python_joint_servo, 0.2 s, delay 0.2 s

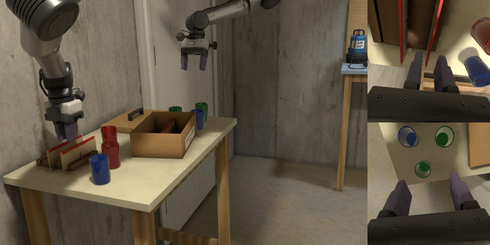R joints -2 62 -40 125 55 -64 -45, 270 -274 214, 0 31 -95, 100 2 0, 65. L joints 40 44 -84 87 53 -61 -37, 424 270 100, 0 -1 -100, -100 -3 0, 22. Torso joints 630. Base. Camera -323 1009 426, 43 -85 -29, -90 -44 -5
right.servo_j([-0.040, 1.085, -0.699, 2.180, 0.958, -1.109, -0.789])
right.gripper.move(0.065)
left.servo_j([0.703, 0.761, -1.464, 1.518, 0.932, -1.063, -0.648])
left.gripper.move(0.022)
torso.move(0.630)
base.move(0.000, 0.000, 0.000)

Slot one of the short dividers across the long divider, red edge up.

right.servo_j([-0.039, 1.083, -0.699, 2.180, 0.958, -1.110, -0.789])
left.servo_j([0.672, 0.709, -1.472, 1.412, 0.911, -1.013, -0.673])
